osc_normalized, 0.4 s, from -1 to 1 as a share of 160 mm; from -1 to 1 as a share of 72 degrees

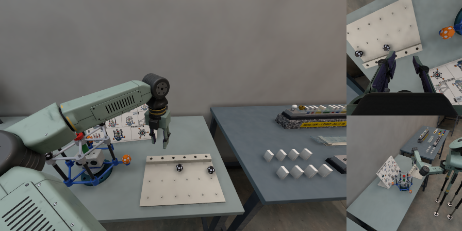R 642 -64 188, 0 0 -100, 52 86 0, 43. Base. Camera 242 -22 581, 81 -21 -55, -25 -97 0

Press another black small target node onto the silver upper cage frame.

[-0.174, -0.498, -0.242, 0.005, -0.001, 0.067, 0.28, 0.000, 0.000, 0.000]
